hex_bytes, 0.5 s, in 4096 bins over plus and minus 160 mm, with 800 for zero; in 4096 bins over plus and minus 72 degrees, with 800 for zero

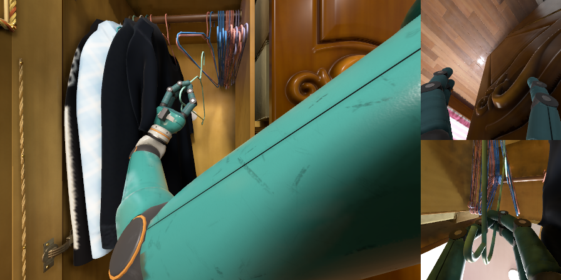R -65 -154 466, 44 -86 25, -90 -40 18, 0, tips 0 -2 144, 12 2 145, -12 3 146. L -444 -175 50, 0 100 0, 75 0 66, 126, tips 0 75 145, 12 -74 147, -12 -74 147. Head -41 0. Camera -56, 0 0 100, 100 0 0

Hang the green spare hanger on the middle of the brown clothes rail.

7569A4B807FC6CF8DFFFF8008127FE8007FE8078007F67FF800800800800800800000800800800800800800800800800800800
